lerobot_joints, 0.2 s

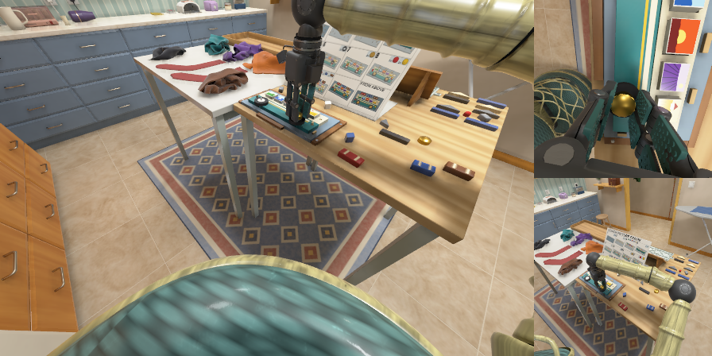R joints 114 16 92 99 -65 -95 -148, 607 136 877, 0 0 -100, 78 -62 0, 28. Torso joints 286. Base. Camera 110 30 1135, 62 25 -74, 38 -92 0
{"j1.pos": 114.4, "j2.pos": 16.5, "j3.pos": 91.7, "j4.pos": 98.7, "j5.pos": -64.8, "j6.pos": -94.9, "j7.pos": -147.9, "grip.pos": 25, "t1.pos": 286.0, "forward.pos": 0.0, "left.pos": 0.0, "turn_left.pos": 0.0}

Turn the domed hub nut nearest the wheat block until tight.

{"j1.pos": 117.9, "j2.pos": 16.5, "j3.pos": 87.6, "j4.pos": 98.8, "j5.pos": -62.1, "j6.pos": -91.6, "j7.pos": -122.0, "grip.pos": 0, "t1.pos": 285.6, "forward.pos": 0.1, "left.pos": 0.0, "turn_left.pos": 0.0}
